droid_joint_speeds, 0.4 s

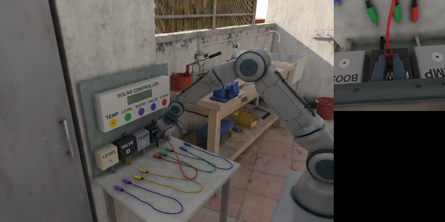R joints -3 38 -1 93 -14 17 20, 736 6 96, 55 -6 -83, 10 100 -1, 12. Torso joints 474. Base. Camera 97 787 637, 56 -74 -38, -80 -59 -3

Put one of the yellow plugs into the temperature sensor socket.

[0.04, 0.02, 0.05, -0.05, 0.02, 0.05, -0.03, 0.74, 0.000, -0.001, 0.000, 0.000]
